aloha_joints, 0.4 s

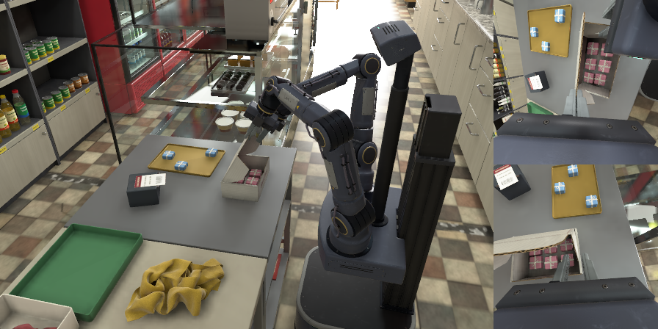R joints -42 4 -12 110 -40 51 47, 448 -120 864, 54 2 -84, -1 -100 -3, 24. L joints -39 19 9 84 -40 74 -36, 458 14 943, 49 2 -87, -87 -3 -49, 1. Torso joints 251. Base. Camera 89 1261 1661, 25 -80 -54, -96 -27 -3
[-0.680, 0.331, 0.159, 1.468, -0.696, 1.300, -0.624, 0.01, -0.729, 0.075, -0.204, 1.920, -0.693, 0.884, 0.822, 0.22, 0.251, 0.000, 0.000, 0.000]

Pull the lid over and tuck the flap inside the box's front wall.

[-0.679, 0.332, 0.159, 1.468, -0.695, 1.300, -0.625, 0.00, -0.587, 0.022, -0.300, 1.829, -0.435, 0.932, 0.215, 0.00, 0.251, 0.000, 0.000, 0.000]
